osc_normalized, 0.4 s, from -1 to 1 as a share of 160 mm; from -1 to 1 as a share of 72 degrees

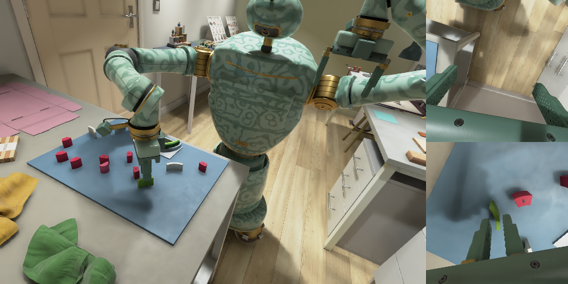R 618 -178 816, 0 0 -100, -71 -70 0, 18. L 344 226 1077, 0 0 -100, 0 100 0, 110. Base. Camera 977 78 1218, -81 -21 -55, -34 93 15

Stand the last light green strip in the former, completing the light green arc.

[0.002, -0.004, -0.062, 0.000, 0.000, 0.000, 0.67, 0.000, 0.000, 0.000, 0.000, 0.000, 0.000, -1.00, 0.000, 0.000, 0.000]
